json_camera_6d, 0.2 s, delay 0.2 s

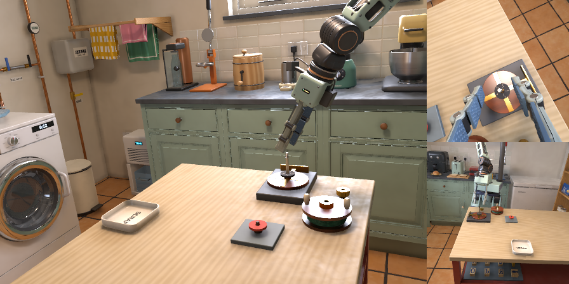R 190 -5 950, -29 80 52, 58 -28 76, 52. Base. Camera 431, -9 -95 -30
{"arm": {"position": [0.190, -0.005, 0.950], "rotation": [-0.758, -0.526, 0.386, 0.585, -0.284, 0.760], "gripper": 0.052}, "base": [0.000, 0.000, 0.000]}

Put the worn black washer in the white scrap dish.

{"arm": {"position": [0.192, 0.004, 0.953], "rotation": [-0.756, -0.530, 0.384, 0.586, -0.287, 0.758], "gripper": 0.052}, "base": [0.000, 0.000, 0.000]}
